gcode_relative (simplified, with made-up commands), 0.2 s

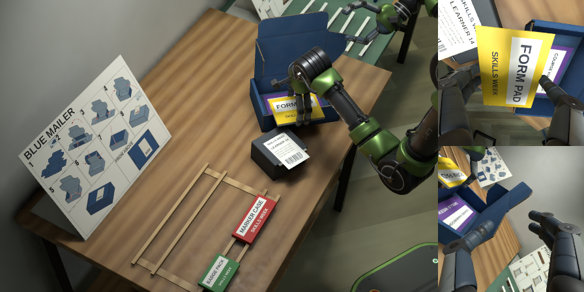R 648 13 239, 38 92 -8, 51 -14 84, 59, tips 0 -39 145, 12 37 146, -12 38 146. L 533 265 120, 0 1 -100, 96 -29 -1, 95, tips 0 56 146, 12 -56 147, -12 -56 147. Base. Camera -458 1082 1444, 56 -32 -76, -50 -87 0

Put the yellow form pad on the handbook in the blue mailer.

T1 G91 G1 X0.0 Y-0.3 Z0.0 A0.0 B0.0 C0.0 S59.5
T2 G91 G1 X34.4 Y-25.2 Z-1.2 A0.0 B0.0 C-0.4 S79.9
